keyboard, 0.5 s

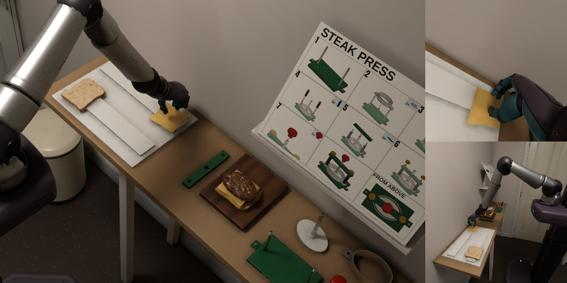R 27 1429 1250, 1 100 0, 76 -1 65, 24, tips 15 27 124, 24 67 126, 6 66 126, -10 40 66, -21 39 60. Camera 2327, 9 78 62, 99 -11 0

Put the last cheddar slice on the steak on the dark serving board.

> d1 f20 s3 e5 x1
